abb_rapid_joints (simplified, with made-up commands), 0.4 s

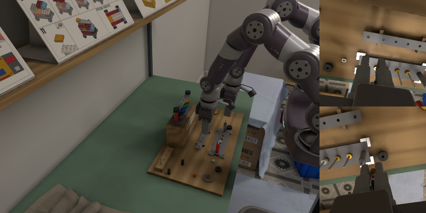R joints -18 19 36 106 -2 19 19, 370 -91 120, 1 -1 -100, 2 -100 1, 10. L joints -17 38 11 106 1 25 17, 429 73 120, 0 -1 -100, 1 -100 1, 13. Torso joints 747. Base. Camera 253 937 789, 34 -77 -54, -91 -40 -1
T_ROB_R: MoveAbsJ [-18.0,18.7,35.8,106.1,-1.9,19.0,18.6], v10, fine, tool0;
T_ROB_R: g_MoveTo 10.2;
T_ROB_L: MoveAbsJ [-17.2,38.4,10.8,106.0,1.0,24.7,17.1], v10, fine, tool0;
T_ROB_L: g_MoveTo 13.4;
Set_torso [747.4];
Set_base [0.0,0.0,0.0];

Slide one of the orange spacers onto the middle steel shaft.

T_ROB_R: MoveAbsJ [-29.0,23.6,32.3,98.9,0.0,24.9,27.9], v200, fine, tool0;
T_ROB_R: g_MoveTo 0.0;
T_ROB_L: MoveAbsJ [-4.7,44.0,8.1,96.5,0.0,31.3,5.6], v300, fine, tool0;
